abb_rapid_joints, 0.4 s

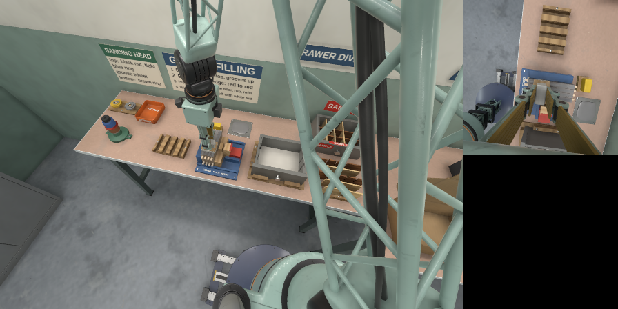R joints -44 33 126 1 22 133, 463 422 134, -1 0 -100, 100 0 -1, 24. Torso joints 146. Camera 49 226 761, 51 12 -85, 23 -97 0
MoveAbsJ [-44.1,33.0,125.5,1.2,21.6,133.1], vmax, fine, tool0;
g_MoveTo 24.5;
Set_torso [145.8];

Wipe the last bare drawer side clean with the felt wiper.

MoveAbsJ [-46.0,32.5,128.5,0.1,18.4,136.4], vmax, fine, tool0;
g_MoveTo 11.5;
